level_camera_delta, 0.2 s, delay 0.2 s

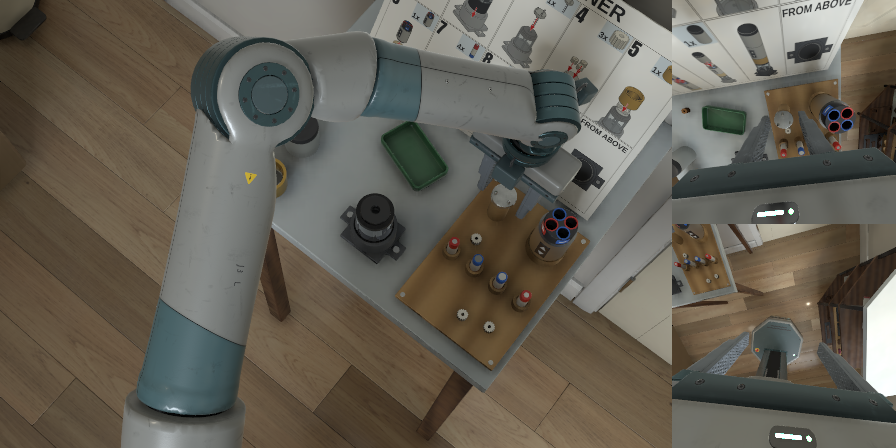R 243 922 -27, 0 100 0, 50 0 -87, 128. L 225 1178 458, 0 100 0, 77 0 -64, 54. Camera 1253, 0 94 33, 100 1 0

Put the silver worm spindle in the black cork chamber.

R500500500500500500500 L500500500501500500467
